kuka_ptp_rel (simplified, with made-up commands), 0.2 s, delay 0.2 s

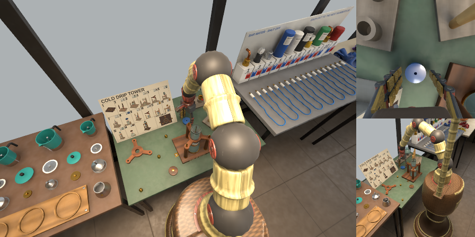R joints 14 32 35 81 0 32 60, 610 -142 38, 0 0 -100, -96 -27 0, 74. Torso joints 241. Base. Head -23 55. Camera 46 162 961, 53 -22 -82, -39 -92 0

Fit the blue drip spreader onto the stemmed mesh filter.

; hold
